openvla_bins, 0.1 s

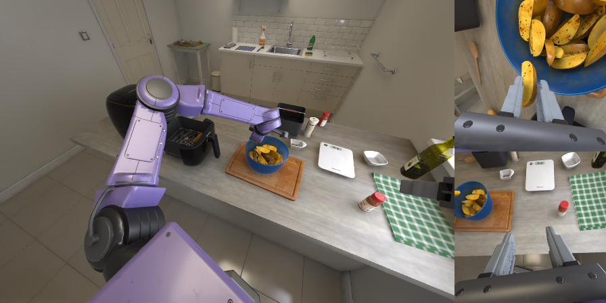R 398 79 303, 18 9 98, 96 21 -20, 50. L 137 -66 716, 0 21 98, -51 84 -18, 25. Base. Head 38 46. Camera 644, 0 -69 -72

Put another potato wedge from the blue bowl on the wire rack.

128 128 128 128 128 128 135 126 124 121 130 127 117 60 128 128 128 128 128
